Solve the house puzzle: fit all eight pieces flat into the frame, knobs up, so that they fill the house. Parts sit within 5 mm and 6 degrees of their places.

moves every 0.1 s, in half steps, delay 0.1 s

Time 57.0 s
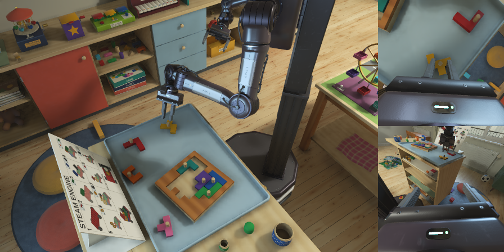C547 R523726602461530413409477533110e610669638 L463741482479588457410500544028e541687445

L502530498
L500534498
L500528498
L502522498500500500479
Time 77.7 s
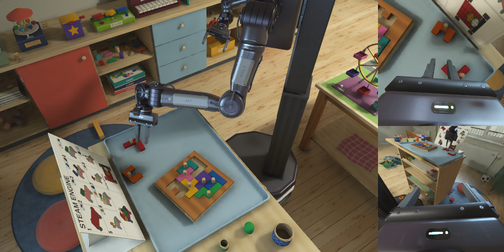C547 R523726602461530413409477533110e610669638 L434737449481585452407501537029e528683445

L440508547502530500500
L449514542500528500500
L465514527500520500500
L482510513502510502500
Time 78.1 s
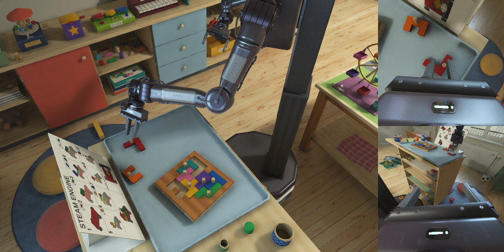C547 R523726602461530413409477533110e610669638 L424739458473585456416501554029e519680446

L495506505
L500500500
hold
hold
L502510500
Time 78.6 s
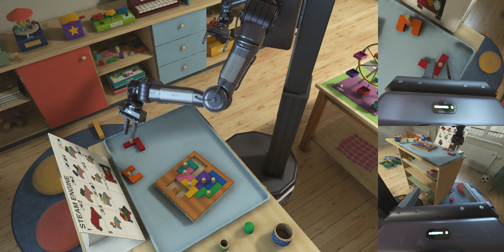C547 R523726602461530413409477533110e610668638 L422741459471586457417500556029e517679446

L502522500
L502528498
L502530500
L502528500
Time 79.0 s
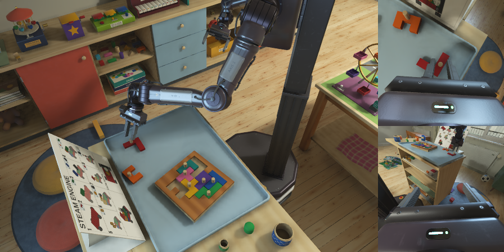C547 R523726602461530413409477533110e610668638 L422746459471586457417500556029e516678446

L502520500500500500479
L502512498
L502508500
L502502500
